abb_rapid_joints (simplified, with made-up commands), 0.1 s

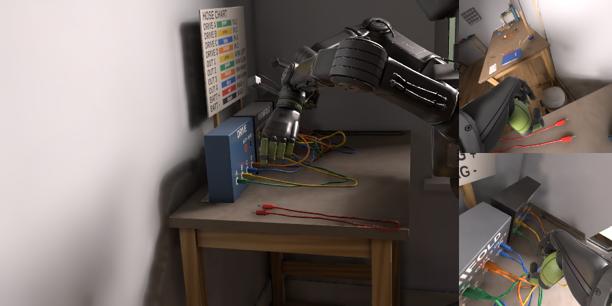R joints 125 34 -119 100 -91 102 -31, 506 -250 142, 21 4 -98, 1 -100 -4, 13, tips 17 27 107, 17 67 108, 7 43 74, -10 40 66, -22 39 60. L joints 128 42 -121 111 -94 104 -27, 469 285 137, 24 0 -97, 1 -100 1, 9, tips 18 -30 106, 18 -65 108, 7 -43 74, -10 -40 66, -22 -39 59. Torso joints 255. Base. Camera 137 1486 504, 32 -91 -26, -95 -31 -7
T_ROB_R: MoveAbsJ [125.3,34.0,-119.4,99.8,-91.1,101.6,-30.7], v10, fine, tool0;
T_ROB_R: g_MoveTo 13.1;
T_ROB_R: Set_thumb [17.1,27.1,106.5];
T_ROB_R: Set_index [17.3,67.1,107.8];
T_ROB_R: Set_middle [6.7,43.4,74.0];
T_ROB_R: Set_ring [-10.3,40.2,66.2];
T_ROB_R: Set_little [-21.6,39.5,59.7];
T_ROB_L: MoveAbsJ [128.1,41.6,-120.9,110.9,-94.0,103.9,-26.6], v10, fine, tool0;
T_ROB_L: g_MoveTo 9.3;
T_ROB_L: Set_thumb [17.6,-29.7,106.3];
T_ROB_L: Set_index [17.5,-64.5,107.9];
T_ROB_L: Set_middle [6.7,-43.4,73.7];
T_ROB_L: Set_ring [-10.0,-40.5,65.6];
T_ROB_L: Set_little [-21.6,-38.8,59.3];
Set_torso [255.4];
Set_base [0.0,0.0,0.0];

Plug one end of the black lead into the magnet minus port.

T_ROB_R: MoveAbsJ [127.7,42.4,-122.4,102.9,-95.1,100.8,-36.1], v400, fine, tool0;
T_ROB_R: g_MoveTo 13.2;
T_ROB_R: Set_thumb [16.9,26.8,106.5];
T_ROB_R: Set_index [16.7,67.5,108.2];
T_ROB_R: Set_middle [6.7,43.4,74.1];
T_ROB_R: Set_ring [-10.3,40.1,66.1];
T_ROB_R: Set_little [-20.9,39.6,59.0];
T_ROB_L: g_MoveTo 9.6;
T_ROB_L: Set_thumb [17.1,-30.1,106.4];
T_ROB_L: Set_index [17.5,-64.1,107.2];
T_ROB_L: Set_middle [6.6,-43.4,73.8];
T_ROB_L: Set_ring [-10.0,-40.5,65.8];
T_ROB_L: Set_little [-21.4,-38.8,59.3];
Set_base [0.1,0.0,0.0];
